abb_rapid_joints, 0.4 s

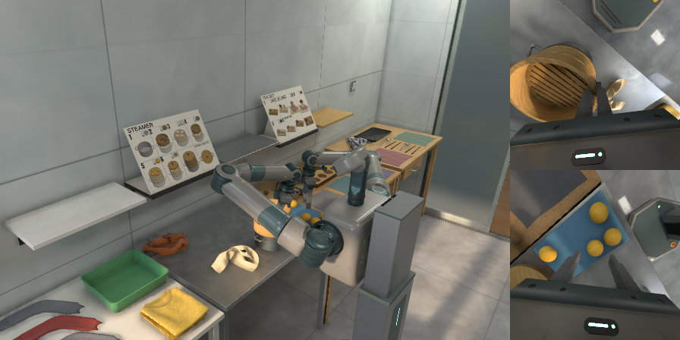R joints 94 63 -85 122 96 -96 12, 494 -340 108, 0 0 -100, -73 68 0, 70. L joints 112 10 -93 123 -78 94 -23, 435 9 167, 18 19 -96, -73 68 0, 9. Torso joints 596. Base. Camera -549 1257 1126, 61 -68 -40, -74 -67 1
T_ROB_R: MoveAbsJ [93.6,63.4,-84.8,121.9,95.9,-96.3,11.7], vmax, fine, tool0;
T_ROB_R: g_MoveTo 69.9;
T_ROB_L: MoveAbsJ [111.7,10.5,-92.8,122.6,-77.5,93.7,-22.7], vmax, fine, tool0;
T_ROB_L: g_MoveTo 8.8;
Set_torso [596.4];
Set_base [0.0,0.0,0.0];

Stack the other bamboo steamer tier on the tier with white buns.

T_ROB_L: MoveAbsJ [111.5,10.5,-92.9,122.9,-77.9,93.5,-22.6], vmax, fine, tool0;
T_ROB_L: g_MoveTo 0.0;
Set_base [0.0,-0.1,0.0];
